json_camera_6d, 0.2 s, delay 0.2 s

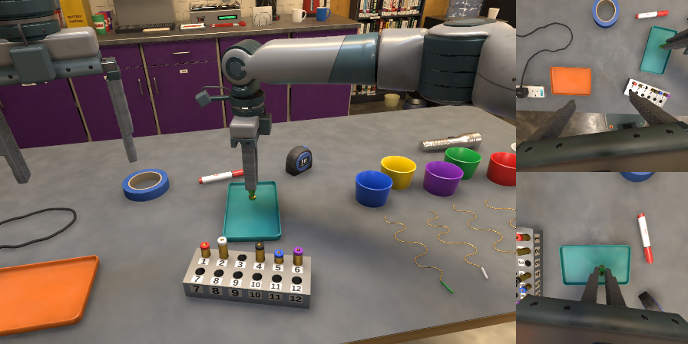R -14 21 739, 4 84 53, 15 -53 83, 15. L -249 -15 462, 4 85 53, 94 -21 27, 128. Camera 481, -4 -84 -53
{"right": {"position": [-0.014, 0.021, 0.739], "rotation": [-0.989, -0.047, 0.143, 0.146, -0.534, 0.833], "gripper": 0.015}, "left": {"position": [-0.249, -0.015, 0.462], "rotation": [-0.339, -0.490, 0.803, 0.940, -0.211, 0.268], "gripper": 0.128}}

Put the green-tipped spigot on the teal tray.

{"right": {"position": [-0.014, 0.033, 0.747], "rotation": [-0.989, -0.047, 0.143, 0.146, -0.534, 0.833], "gripper": 0.000}, "left": {"position": [-0.249, -0.015, 0.462], "rotation": [-0.339, -0.491, 0.802, 0.940, -0.210, 0.269], "gripper": 0.128}}
